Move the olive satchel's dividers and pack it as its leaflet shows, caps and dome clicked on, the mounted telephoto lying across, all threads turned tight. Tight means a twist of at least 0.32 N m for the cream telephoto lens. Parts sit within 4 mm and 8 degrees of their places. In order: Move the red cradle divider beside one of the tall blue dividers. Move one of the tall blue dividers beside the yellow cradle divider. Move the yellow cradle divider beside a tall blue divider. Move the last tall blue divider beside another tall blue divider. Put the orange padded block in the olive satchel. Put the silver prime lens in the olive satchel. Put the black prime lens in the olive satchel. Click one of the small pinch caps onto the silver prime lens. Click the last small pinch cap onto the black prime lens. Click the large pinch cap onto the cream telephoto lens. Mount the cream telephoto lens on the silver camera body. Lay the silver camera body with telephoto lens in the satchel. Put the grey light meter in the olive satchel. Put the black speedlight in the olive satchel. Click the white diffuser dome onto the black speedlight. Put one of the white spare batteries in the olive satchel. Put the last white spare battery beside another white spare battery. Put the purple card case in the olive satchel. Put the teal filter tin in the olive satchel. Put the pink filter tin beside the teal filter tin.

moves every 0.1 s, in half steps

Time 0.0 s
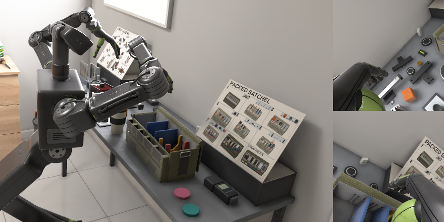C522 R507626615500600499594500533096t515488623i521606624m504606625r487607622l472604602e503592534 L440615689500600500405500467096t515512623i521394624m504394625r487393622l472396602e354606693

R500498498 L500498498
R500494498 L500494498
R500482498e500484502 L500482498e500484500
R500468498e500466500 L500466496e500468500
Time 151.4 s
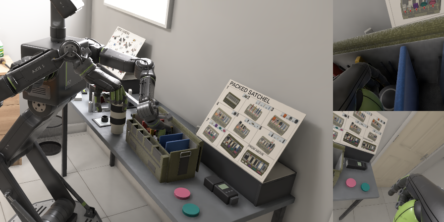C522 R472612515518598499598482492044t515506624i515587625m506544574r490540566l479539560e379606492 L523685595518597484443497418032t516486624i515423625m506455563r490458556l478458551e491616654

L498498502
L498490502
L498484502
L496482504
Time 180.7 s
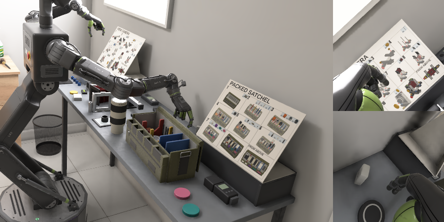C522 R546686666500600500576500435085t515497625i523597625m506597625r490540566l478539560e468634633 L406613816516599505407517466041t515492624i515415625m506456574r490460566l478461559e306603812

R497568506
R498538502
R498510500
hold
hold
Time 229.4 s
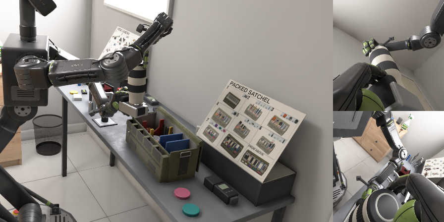C522 R485600618498600498431500573069t515504624i524590625m507588625r490543556l478542551e466588553 L475648621565494424506600498088t515505624i521402626m504401625r488401622l472402606e408644713

hold
Lt500495500i500504500m500505500r500504500l500505502
hold
Lm500505500r500504500l500505502
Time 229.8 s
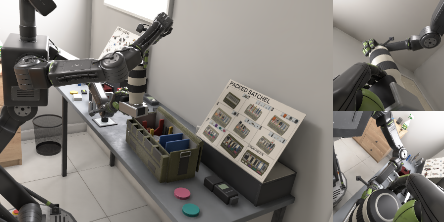C522 R485600618498600498431500573069t515504624i524590625m507588625r490543556l478542551e466588553 L475648621565494424506600498080t515500625i521406626m504406625r488405622l473409609e408644713

Lt500496500i500503500m500505500r500504500l500506501
Lt500496500i500503500m500505500r500504500
Lt500496500i500503500m500505500r500505500l499503500
Lt500496500i500503500m500505500r500505500l499499499
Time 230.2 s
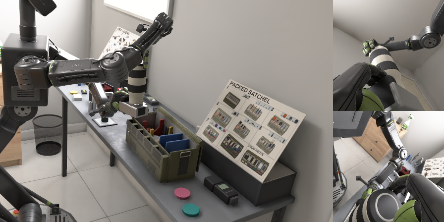C522 R485600618498600498431500573069t515504624i524590625m507588625r490543556l478542551e466588553 L475648621565494424506600498071t515496625i521409626m504411625r488410622l473417611e408644713

Lt500496500i500503500m500505500r500505500l499497498
Lt500496500i500503500m500505500r500505500l499496498
Lt500496500i500503500m500505500r500505500l499492498
Lt500501500i500504500m500505500r499500500
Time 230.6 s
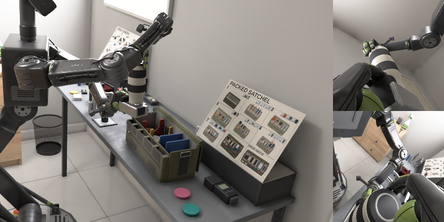C522 R485600618498600498431500573069t515504624i524590625m507588625r490543556l478542551e466588553 L475648621565494424506600498064t515494624i521413626m504417625r488414622l473414610e408644713

Lm500499500r500499500
Li500504500
Li500504500
Lt500498500i500499500m500501500l500499500
Lt501479498i500509499m500507499r500502500l500501500
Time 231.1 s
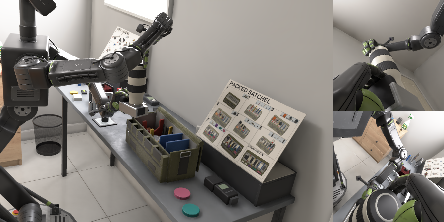C522 R485600618498600498431500573069t515504624i524590625m507588625r490543556l478542551e466588553 L475648621565494424506600498064t515495624i521415626m504415625r488413622l472410609e408643713

Lt502461493i500518498m500512498r500505500
Lt504452487i500526496m500514497r500506500l500501500
Lr500507499
Lt504452485i499529494m500516497
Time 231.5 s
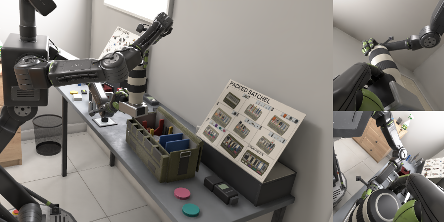C522 R485600618498600498431500573069t515505624i524590625m507589625r490543556l478542551e466588553 L475648620565495424506600498057t515490624i521416625m504419625r488415622l473415610e408643713

Lr500507499
hold
Lt504451485
R496498498t501528497i497485500m501488498
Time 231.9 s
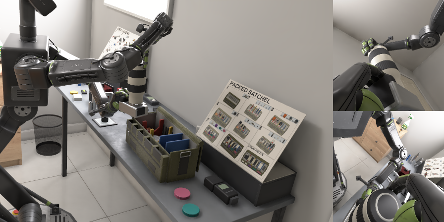C522 R485600618498600498431500573069t516505624i524590625m506589625r490543556l478542551e466588553 L475648620565495424506600499057t515491624i520418625m504420625r487416621l473415610e408643714

Rt500508500i499496500m500496500
Rt500499500i500501500m500501500
Rt500496500i500503500m500503500
Rt500494500i500505500m500505500 Li500525495m501512497r501506500
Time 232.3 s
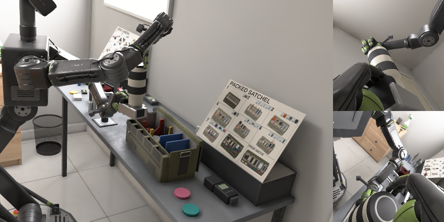C522 R485600618498600499431500573075t515502624i524592625m506591625r490543556l478542551e466588552 L475650621565496424505600499056t517493624i520421625m504423624r487419621l473415610e408643714

Rt500484499i500512500m500516500r500498503l500500503 Lt502448485i500522496m501509498r500505500
Rt500488499i500508500m500511500r500498506l501498505
Rt500494499i500505499r500499504l501498506
R496494500r500500503l500499503
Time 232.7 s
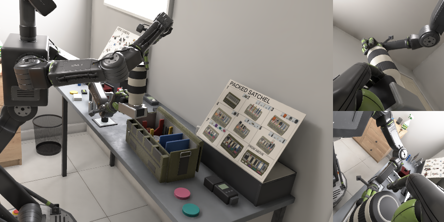C522 R485600618498600498431500573096t515489624i524599626m506603626r490541561l478540556e466588552 L475649621565496424505600498056t517493624i520421625m504423624r487419622l473415610e408643714

R494474499r500500502l500500502
R494450501l500500502
R494426501r500500502
R496416496500502498500t500501500r500500502e481440535 Lt499448484r501505499
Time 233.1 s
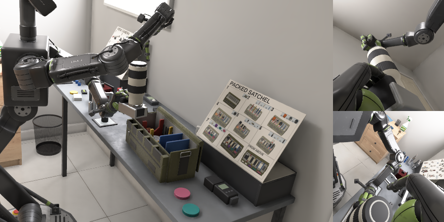C522 R485588618498600498431500573096t515490624i523599626m506603626r490541563l478540558e465582557 L475649621565495424505600498056t517493624i520421625m504423624r487419622l473415610e408643714

R496434482502514498500r500500502e484456499
R497464466502528498500r500500502l501499501
R500490454504534498500
R502504452504536498500 L500490498502500500500
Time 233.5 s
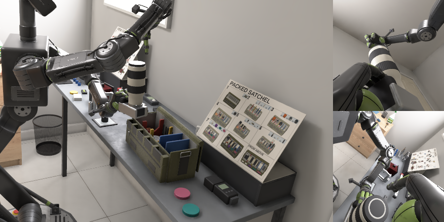C522 R485582611499600501447499585095t515491624i523599626m506603626r490540566l479539559e462577550 L475649621565496424505600499057t514494624i521421625m504423624r488419621l473415610e408644714

R500512454504536500500 L506484504511502509500
R498510458504536498500 L511474511519504518500
R498510458504536498500 L513470515522504522500
R498510458504536498500 L511470515522504522500e499436532
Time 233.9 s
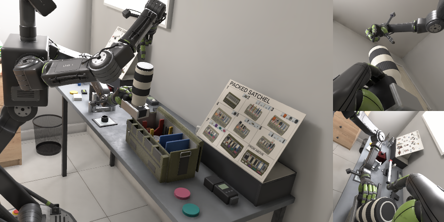C522 R486584602501600503469497595095t515491624i523599626m506603626r490540566l479539560e460582533 L478647622563514423492599512057t514494624i521421625m504423624r488419621l473415610e407635720

R498510456504536498500 L511466515522504522500e508418527
R500510456504536498500 L511462509521506518500e531384509
R500510458504534500500 L507468507515504511500e552364480
R499508462504532500500 L505480506508500503500t504448485e538402477
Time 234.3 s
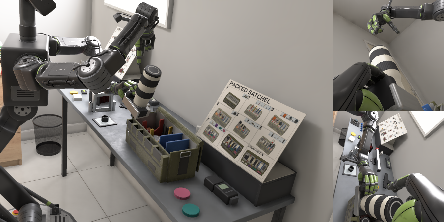C522 R487587592502600506498494600095t515491624i523599626m506603626r490540566l479539560e455586519 L480644624555539426476592531057t514494624i520421625m504423625r488419621l473415610e412611722

R498504476502520498500 Le517462485
R497500494500508498500
L496486506495500494500
hold
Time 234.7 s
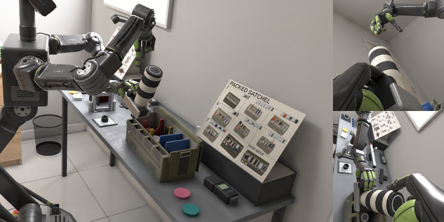C522 R487588590504600507505493600095t515491624i523599626m506603626r490540566l479539560e453587515 L480643625556539427476592531057t514494624i520421625m504423625r488419621l473414610e414606721

L498490502495500492500
hold
L496490500
R494496499
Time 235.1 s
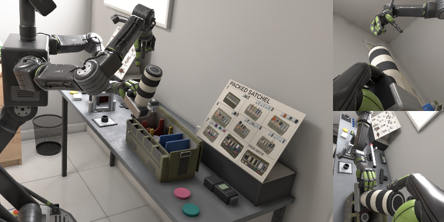C522 R487588590504600507505493600095t515491624i523599626m506603626r490540566l479539560e453587515 L481643625556538427477592531057t514494624i520421625m504423625r488419621l473414610e414606721

hold
hold
hold
L496490502494500496500
R496502496500506500500 L496490502494494496500
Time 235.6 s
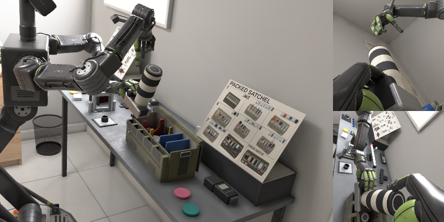C522 R487588590504600507505493600095t515491624i524599626m506603626r490540566l479539560e453587515 L481643625556538427477593530057t514494624i520421625m504423625r488419621l473414610e414606721

R498512480502518500500 L498488502496480498500e487524513
R497520466502528498500 L500486500500468502500e483532517
R497524460502534498500e464516451 L500484498500466502500e494528505
R498524458504536498500 L500482496500466500500e504514496
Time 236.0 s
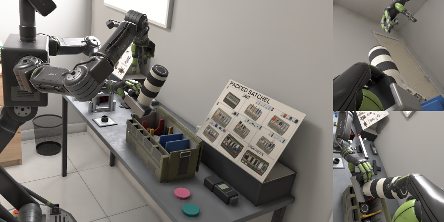C522 R488593582506600507526491596095t515491624i524599626m506603626r490540566l479539560e447590507 L482642625569542441467591526057t514494624i520421625m504423625r488419621l473414610e412611723

R500524458504536498500 L504482496500466500500
R499526460504536498500 L508482501504472504500t505447485
R499526460504536498500 L510478505511486513500
R499524460502534498500 L511470507514500519500
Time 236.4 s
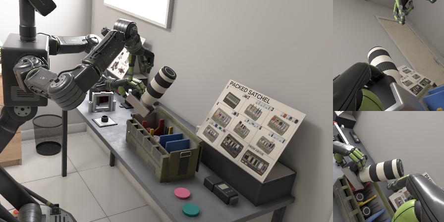C522 R489599573509599509551488585095t515491624i524599626m506603626r490540566l479539560e438595497 L485641625572553456454585526057t517494624i520421625m504423625r488420621l473413610e415608720

R499524462502534498500 L511468507514504523500
R497524462504536498500 L511470507514504525500
R497524460504536498500 L514470505516504523500e502404476
R500524458502536498500 L516470503516506521500t501448485m500508498e501400466
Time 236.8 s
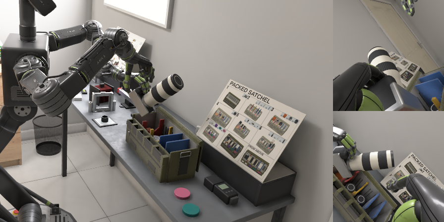C522 R489605564512599509571485568095t515491624i524599626m506603626r490540566l479539560e429598491 L488638627556574463437567539057t517494624i520420625m504423625r488420621l473413610e415589718

R500524458502536498500 L516470503516506521500e497408462
R499524460504534498500 L516472505516508521500e496416455
R499524462504534498500 L515472507516510521500e496424450
R497520468502530498500 L516472505516512519500e497432446
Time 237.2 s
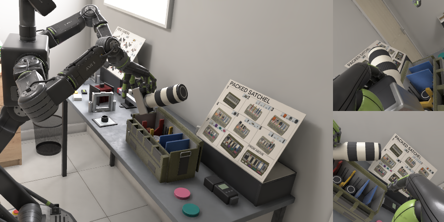C522 R490611555515599508587483547095t515491624i524599626m506603626r490540566l479539560e421601486 L492637628536589472428545552057t516493624i520420625m504423625r488419622l473413610e414568707

R495508484500516500500 L516472505515514517500e501446442
R496500498 L516474505515518515500e505460442
L516478505517518515500t502447485i500523496m500510498e509472443
L516476503515522513500e515482441
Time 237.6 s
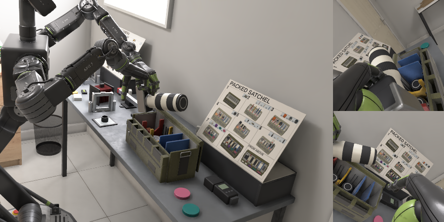C522 R490612554515599507588483543095t515491624i524599626m506603626r490540566l479539560e419602486 L495635629517597483429524567057t515493624i520419625m504422625r488418622l473413610e415558693

L516476503515522509500e519500461
L513482509515524509500e525520484
L515482515512526505500t503449485i500525495r500506499e532536499
L517482517508528503500e534544507
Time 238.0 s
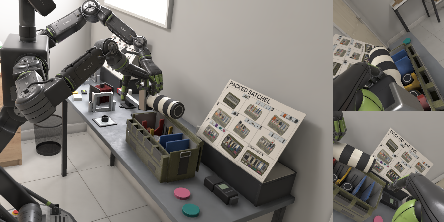C522 R490612553515599507588483544095t515491624i524599626m506603626r490540566l479539560e419602486 L498634631504600494442507581057t515492624i521419625m504422626r488417622l473413610e419560686

L517482517508530501500e536548505
L511484515506526499500e532542501
L503486508502514496500e520526502
Le508512505
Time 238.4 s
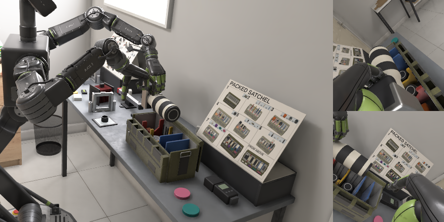C522 R490612554515599507588483544095t515491624i524599626m506603626r490540566l479539560e419602486 L500633634500600500455500590057t514492624i521419625m504421626r488417622l473413610e424567686

L496484500
hold
hold
hold
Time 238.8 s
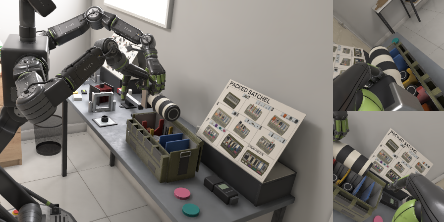C522 R490611554515599507588483544095t515491624i524600626m506603626r490540566l479539560e419602486 L500633634501600500455500589057t514492624i521419625m504421626r488417622l473413610e424567686

R498498504 L500488502
R497498506
hold
L496488502494500497500
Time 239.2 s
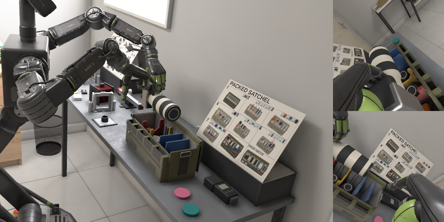C522 R490612554515599507588483544095t515491624i524600626m506603626r490540566l479539560e420602486 L501633634501600500455500589057t514492624i521419625m504421626r488417622l473413610e424567686

hold
L496488502494500496500
L494496499
L494506496496500498500e512512501
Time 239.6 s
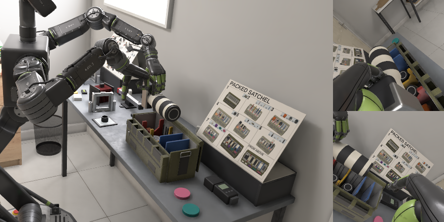C522 R490612554515599507588483544095t515491624i524600626m506603626r490540566l479539560e420602486 L500633633501600499455501589057t514492624i521419625m504421626r488417622l473413610e424567687

L493514493e516518501
L493516493496500500500t504449485m501512497r500506499e516520503
L492526497496500498500e517530511
L496540500e520544520
